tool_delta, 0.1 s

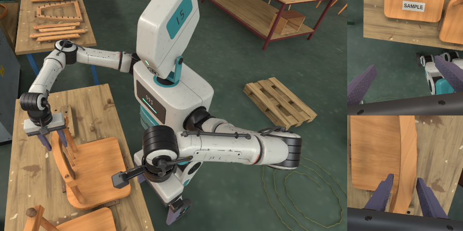R -420 801 510, 0 100 -1, -93 0 -37, 50. L 5 592 224, 0 100 0, -62 0 78, 128. Base. Camera 1111, 7 74 67, 100 -9 0

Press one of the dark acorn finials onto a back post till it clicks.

R500500500500500500500 L500500500
